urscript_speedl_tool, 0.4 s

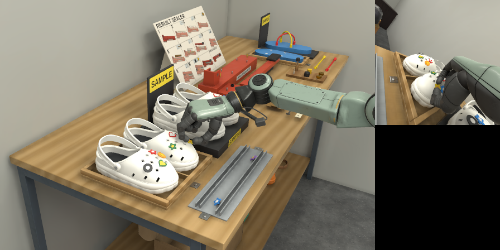R 13 591 1002, -48 88 -1, -84 -46 -27, 4, tips 22 37 129, 25 68 131, 8 53 80, -14 50 72. Base. Camera 644, 1 47 88, 100 -2 0

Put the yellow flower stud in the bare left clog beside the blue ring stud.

speedl(in_tool([0.000, 0.000, 0.000, 0.00, 0.00, 0.00]), a=5)
rq_move(237)
set_thumb([0.000, -0.007, 0.001])
set_index([0.000, 0.010, 0.002])
set_middle([0.000, 0.000, 0.000])
set_ring([0.000, 0.000, 0.000])
set_base([0.000, 0.000, 0.000])
